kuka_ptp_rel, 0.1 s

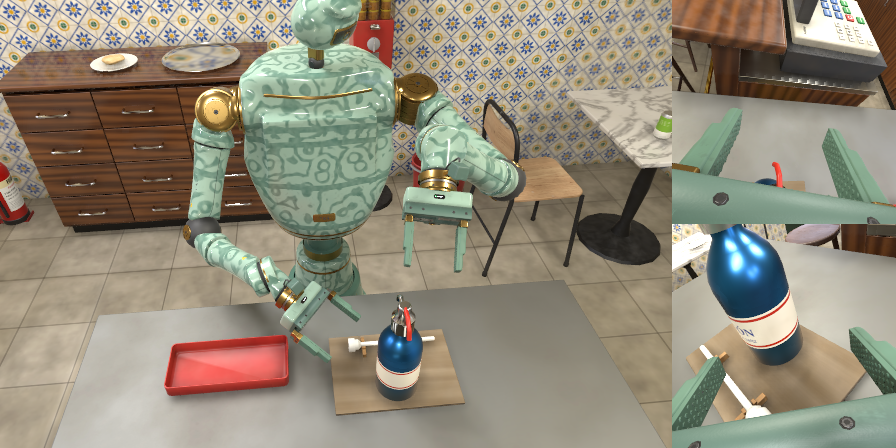R joints 24 17 -37 99 -145 47 -31, 513 7 129, 54 74 -39, 79 -61 -5, 110. L joints 73 32 -44 107 74 -104 -105, 598 155 412, 80 -20 -57, -20 -98 6, 72. Torso joints 433. Base. Camera 1180 -52 991, -77 6 -64, 9 100 -1

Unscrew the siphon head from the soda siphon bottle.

R: PTP_REL {A1 0.37, A2 -0.61, A3 -0.64, A4 -1.13, A5 0.49, A6 -0.85, A7 -0.99}
L: PTP_REL {A1 2.07, A2 -1.33, A3 -2.92, A4 -3.53, A5 7.50, A6 -4.77, A7 -1.97}
